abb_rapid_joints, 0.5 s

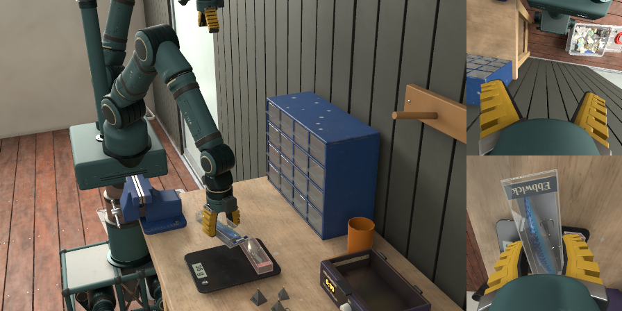R joints 62 24 -10 102 -5 35 7, 225 -649 87, 0 0 -100, 96 27 0, 49. L joints -46 20 3 85 -14 91 51, 387 -72 490, 0 0 -100, 0 100 0, 87. Torso joints 181. Camera -93 -1749 823, 28 86 -42, 94 -33 -4
T_ROB_R: MoveAbsJ [62.3,24.3,-9.5,102.3,-4.5,35.0,7.1], vmax, fine, tool0;
T_ROB_R: g_MoveTo 49.3;
T_ROB_L: MoveAbsJ [-46.1,19.9,3.3,85.0,-14.0,90.6,51.1], vmax, fine, tool0;
T_ROB_L: g_MoveTo 87.0;
Set_torso [180.9];

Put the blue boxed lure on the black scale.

T_ROB_R: MoveAbsJ [66.5,31.6,-11.2,88.5,1.0,41.0,14.3], vmax, fine, tool0;
T_ROB_R: g_MoveTo 39.6;
